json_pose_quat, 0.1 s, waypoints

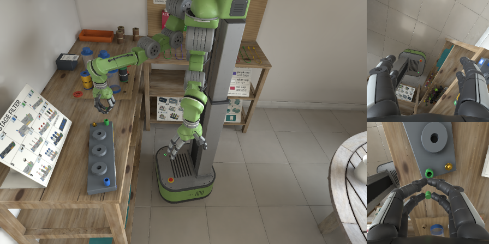R 522 98 129, 0 2 -100, 97 -24 0, 0, tips 18 -7 146, 18 6 146, -18 13 147, -18 -13 147. L 180 512 221, 0 0 -100, 98 19 0, 126, tips 18 74 147, 18 -74 147, -18 -74 147, -18 74 147. Base. Camera 394 1113 965, -22 -70 -68, -97 22 8
{"right": {"position": [0.522, 0.098, 0.129], "rotation": [0.007, -0.787, -0.617, -0.006], "gripper": 0.000, "thumb": [0.018, -0.007, 0.146], "index": [0.018, 0.006, 0.146], "middle": [-0.018, 0.013, 0.147], "ring": [-0.018, -0.013, 0.147]}, "left": {"position": [0.180, 0.512, 0.221], "rotation": [0.001, 0.635, 0.773, -0.001], "gripper": 0.126, "thumb": [0.018, 0.074, 0.147], "index": [0.018, -0.074, 0.147], "middle": [-0.018, -0.074, 0.147], "ring": [-0.018, 0.074, 0.147]}, "base": [0.000, 0.000, 0.000]}

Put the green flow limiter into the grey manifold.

{"right": {"position": [0.534, 0.129, 0.105], "rotation": [0.008, -0.790, -0.613, -0.012], "thumb": [0.018, -0.005, 0.145], "index": [0.018, 0.004, 0.144], "middle": [-0.018, 0.008, 0.145], "ring": [-0.018, -0.007, 0.145]}, "left": {"rotation": [-0.001, 0.636, 0.772, -0.002]}}
